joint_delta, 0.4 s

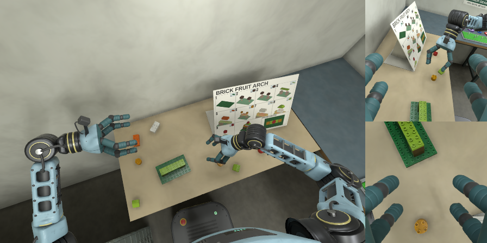R joints 25 50 -39 126 -111 71 -113, 403 -90 950, 15 55 -82, 97 -26 0, 57, tips 19 -37 131, 19 36 131, -19 36 131, -19 -36 131. L joints 31 54 -6 103 -55 83 -129, 459 198 1194, 9 -95 -30, -96 -16 21, 92, tips 19 54 131, 19 -54 131, -19 -54 131, -19 54 131. Torso joints 747. Base. Camera 205 72 1708, 44 -8 -89, -24 -97 -3

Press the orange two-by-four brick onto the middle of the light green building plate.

R500500500500500500500501t500500500i500500500m500501500r500500500 L396545483545358358559479t500487500i500519500m500519500r500481500 B500500500
